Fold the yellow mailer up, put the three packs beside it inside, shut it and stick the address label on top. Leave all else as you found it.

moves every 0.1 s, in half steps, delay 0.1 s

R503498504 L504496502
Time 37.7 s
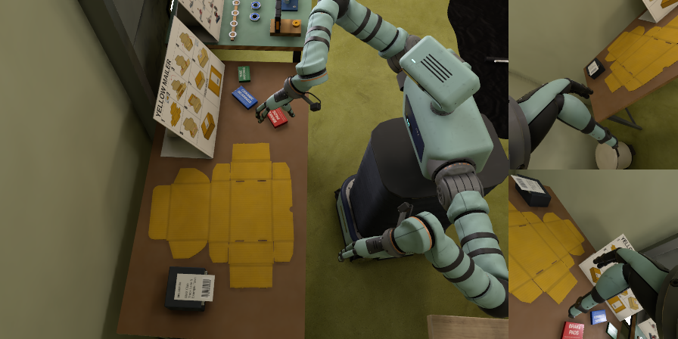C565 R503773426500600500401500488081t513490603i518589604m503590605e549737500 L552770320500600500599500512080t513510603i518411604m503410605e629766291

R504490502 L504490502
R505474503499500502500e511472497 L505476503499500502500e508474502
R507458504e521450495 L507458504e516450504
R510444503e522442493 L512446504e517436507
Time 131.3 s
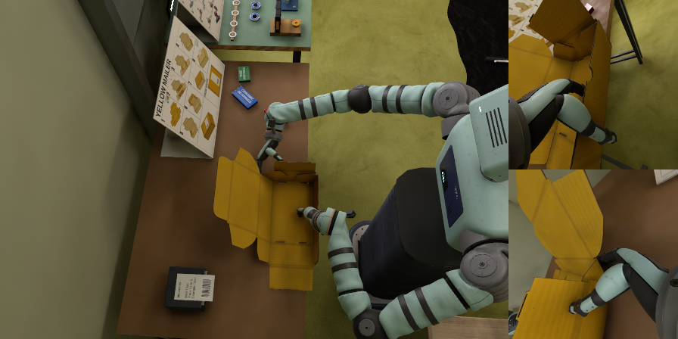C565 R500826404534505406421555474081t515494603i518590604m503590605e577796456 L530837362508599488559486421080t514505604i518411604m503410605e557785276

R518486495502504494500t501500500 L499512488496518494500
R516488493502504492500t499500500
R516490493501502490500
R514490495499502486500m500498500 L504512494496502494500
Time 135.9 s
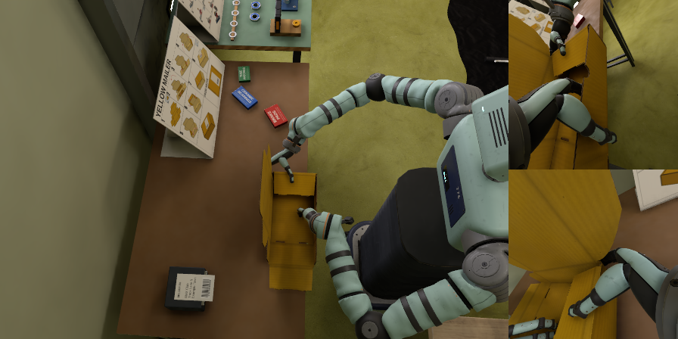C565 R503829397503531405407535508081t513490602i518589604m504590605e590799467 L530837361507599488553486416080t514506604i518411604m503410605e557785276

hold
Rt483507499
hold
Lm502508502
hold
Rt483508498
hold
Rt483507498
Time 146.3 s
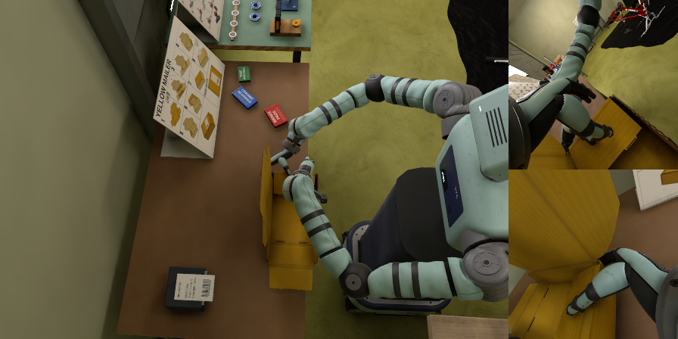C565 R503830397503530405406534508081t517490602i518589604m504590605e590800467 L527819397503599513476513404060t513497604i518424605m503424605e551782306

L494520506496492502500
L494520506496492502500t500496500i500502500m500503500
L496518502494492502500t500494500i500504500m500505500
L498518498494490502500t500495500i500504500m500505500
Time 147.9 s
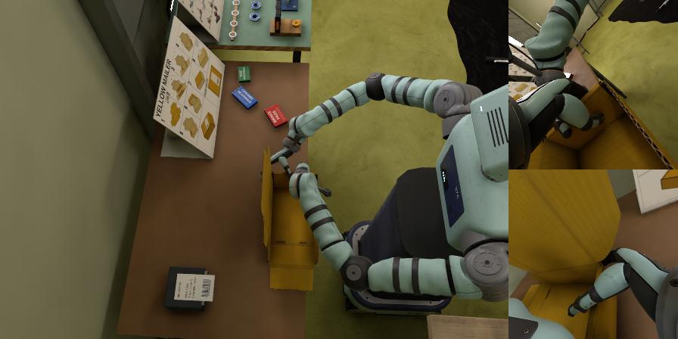C565 R503828397503531405406533507081t514490603i518589604m504590605e590799468 L525833400500600501500501400015t512472602i518445603m503443603e552784310

L500530500t503482493i500512497m500506499
L500528502t504480493
L500530502t504479492i499513496m500507498
L500532502i499514496
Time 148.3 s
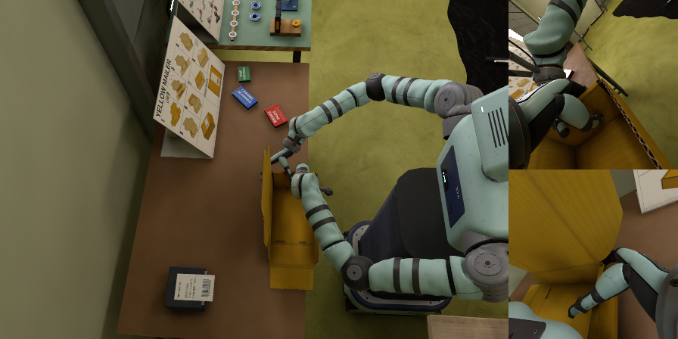C565 R503828397503531405406533507081t513490603i518589604m504590605e590799468 L525835400499600500502500400016t511473602i518445604m503443604e553785311

L502526504t504477491m501508498
L502524504
R498498502 L500522504
L502520504
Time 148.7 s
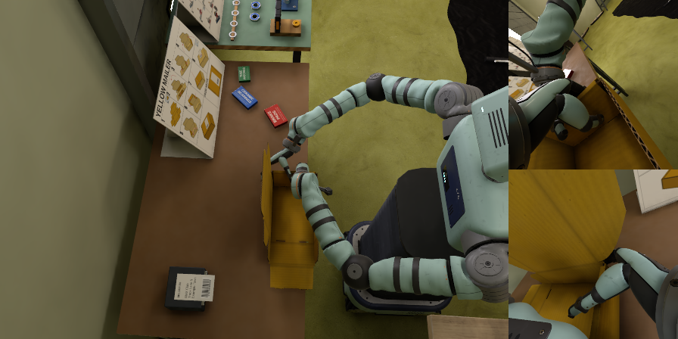C565 R503828397503531405406533507081t513490603i518589604m504590605e590799468 L525835401500600500502500400016t511473603i518445604m504443604e553785312

L502518504
L502516504
hold
hold
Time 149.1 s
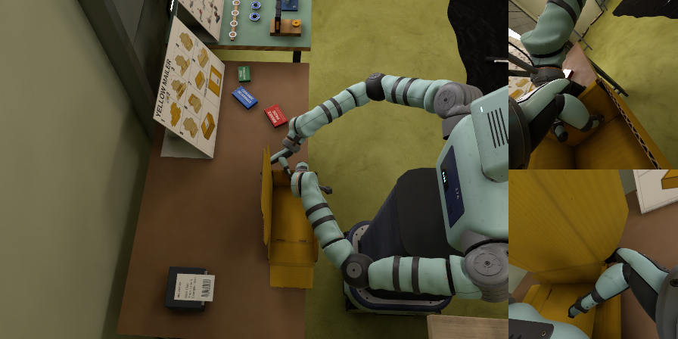C565 R503828397503531405406533507081t513490603i518589604m504590605e590799468 L525835401500600500502500400016t511473603i518445604m504443604e553785313

R500504500 L502520502500500500500
R500510500 L502522502
R500512500 L502524500
R500514502 L502526500
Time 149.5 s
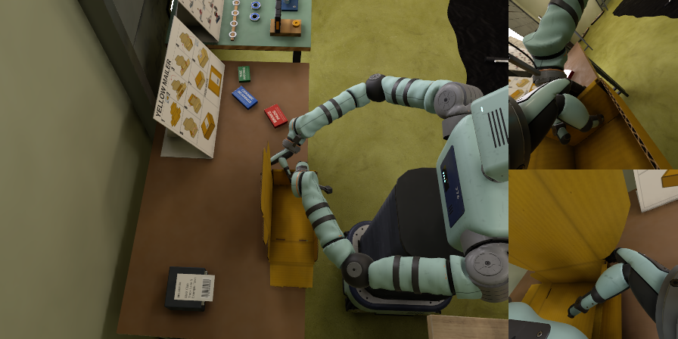C565 R503829397503531405406533507081t515489603i518589604m504590605e590800467 L525835402499600500503500400016t511473603i518445604m504443604e553785313

R500516502
R500518500t495501500
hold
R500514500t492503501
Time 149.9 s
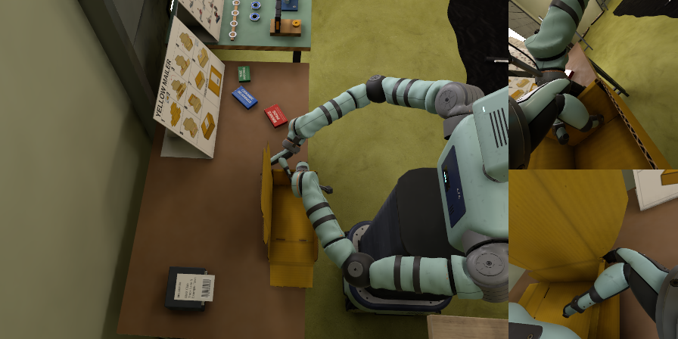C565 R503830397504532405406534508081t520487602i518589604m504590605e590800467 L525835402499600500503500400016t510473603i518445604m504443604e553785313

Rt491504501
Rt490505501
Rt489506502
R502504498t488506501 L500520500
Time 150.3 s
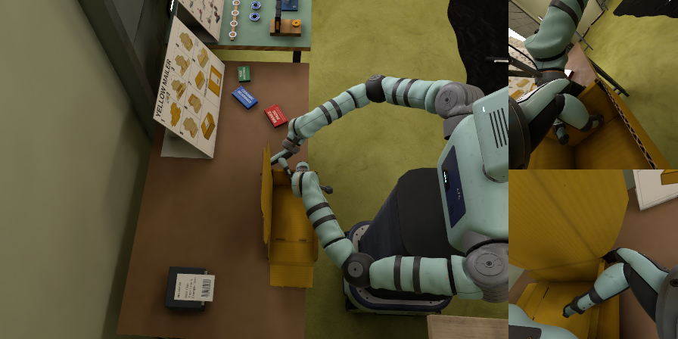C565 R503831397504532405406534508081t519487602i518589604m504590605e590799467 L525835402499600500503501400016t510473602i518445604m504443604e553785313

R502496500t487506501 L502512500498500498500
R500492500t487508501 L502506500
R500488498t489508501 L502500502
R500488500t491506501 L502498502
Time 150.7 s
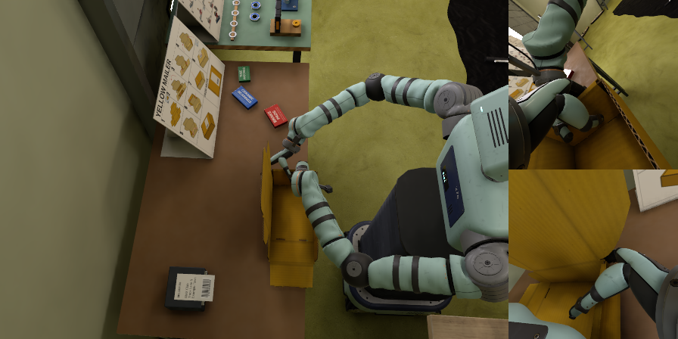C565 R503829397503532405406534508081t508492603i518589604m504590605e590799468 L525834402500600499503499400016t511473603i518445604m504443604e553784313

R502492500t495503500 L504498504
Rt498501500 L506498506
Rt501500500 L504498506i499515494m500509497
Rt503499500
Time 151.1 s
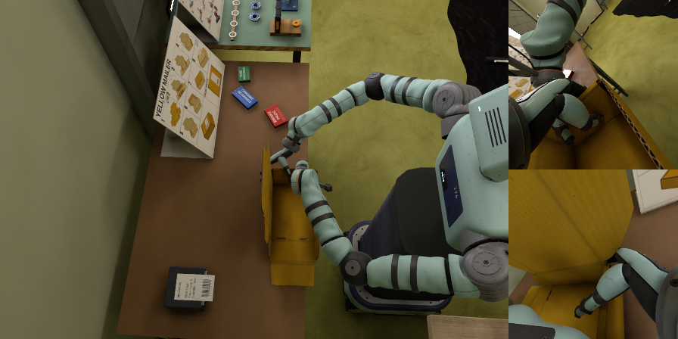C565 R503828397503531405406533508081t505493603i518589604m504590605e590798468 L525834403500600499503499400015t511472603i518445604m504443605e553784314

Rt503499500
Rt503498500
Rt503498499 L504496498
Rt504498499 Lt503476489i499517494m500511496
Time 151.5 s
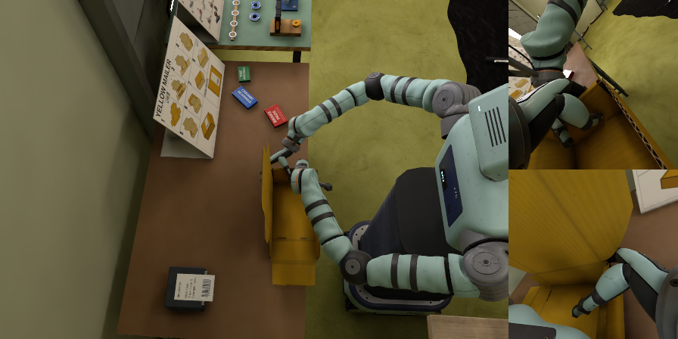C565 R503828397503531405406533507081t509491603i518589604m504590605e591799468 L525834403500600499503499400013t512470602i518446604m504444604e553784314

Rt504498500
Rt501499500 L502498498
Rt500499500
Lt503481491i500514494m500508497
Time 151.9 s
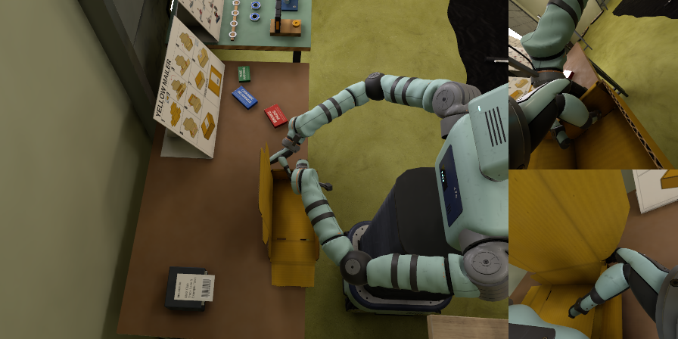C565 R503828397503531405406533507081t512490603i518589604m504590605e591799468 L525834403500600500503500400004t512466601i517450603m504448603e553784314

Rt501500500
Rt501500500 Li499515494m500509497
R504496498 L504496498t503480491
hold
hold
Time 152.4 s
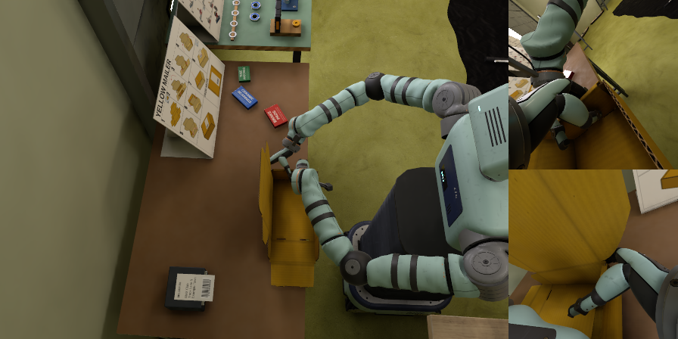C565 R503828397503531405406533507081t513490603i518589604m504590605e591799468 L525834403500600499503499400004t511466602i517450604m504449604e553784314

hold
Lt503479489m500509496
hold
hold
hold
hold
hold
hold
hold
Lt502479490
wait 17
Lt501479490i500515494m501510496
hold
hold
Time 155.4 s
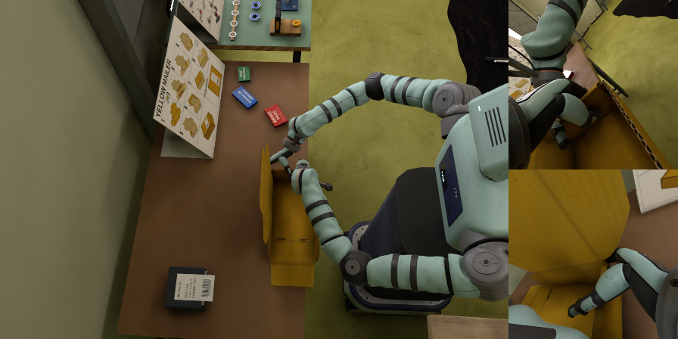C565 R503828397503531405406533507081t513490603i518589604m504590605e591799468 L525834403500600499503499400004t510466602i517451604m503449604e553784314

hold
hold
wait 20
R502502498 L502502498
R502508498 L502506498
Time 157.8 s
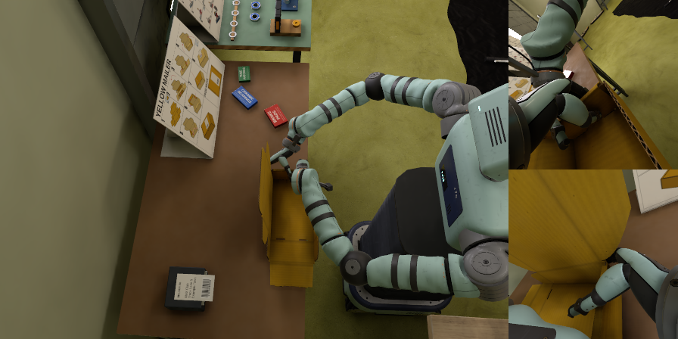C565 R503829397503531405406533507081t514489603i518589604m504590605e591799468 L525834403500600500503500400004t510466603i518451604m504449604e553784314

R504510498t499500500 L502508498t501478489i499513495
R502512500 L502512498
R500514500t496501500
R502516498t493502500
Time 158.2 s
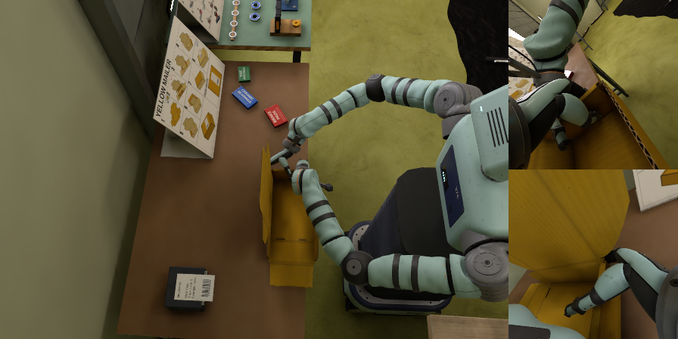C565 R503830397503531405406534508081t520487602i518589604m504590605e590800467 L525835403499600500503500400003t509466602i516451604m504449604e553785314

R502514498
Rt488503500
Rt486503500
Rt486503500
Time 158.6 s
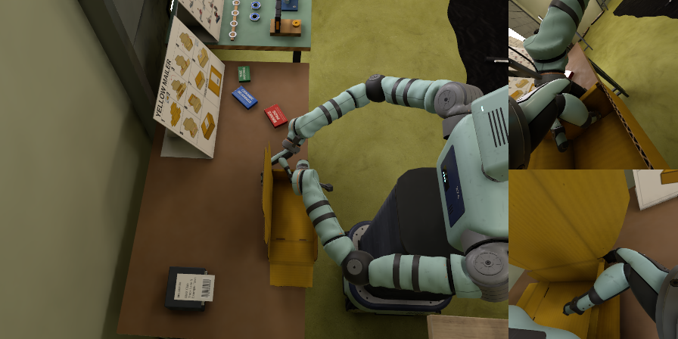C565 R503831397504532405406534508081t519489602i518589604m504590605e590799467 L525835403500600500503500400003t509466602i516451604m504449604e553785314

Rt486504500
Rt485505500
Rt485505500
Rt485506500
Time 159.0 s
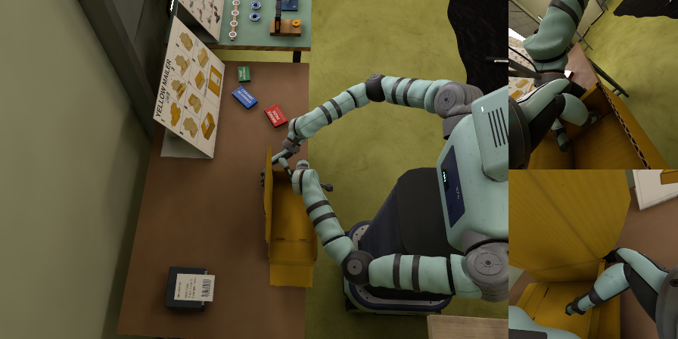C565 R503831397503532405407534508081t517490603i518589604m504590605e590799467 L525835403500600500503500400003t509466602i516451604m504449604e553785314

Rt485506499
Rt487506499
Rt487505499
Rt490504500
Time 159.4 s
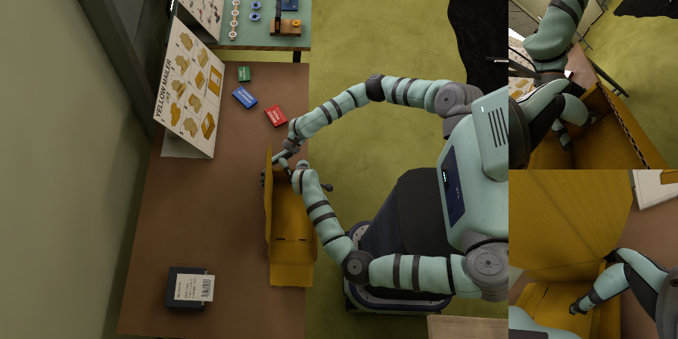C565 R503831397503532405407534508081t513493603i518589604m504590605e590799467 L525835403500600500503500400003t509466602i516451604m504449604e553785314

hold
Rt495504500
Rt494505500
Rt497505500
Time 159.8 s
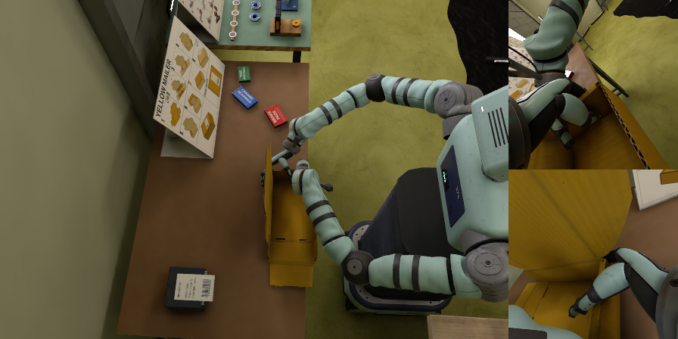C565 R503831397503532405406534508081t513490602i518589604m504590605e590800467 L525835403500600500503500400003t509466602i516451604m504449604e553785314

Rt498504501
Rt497504500
hold
hold
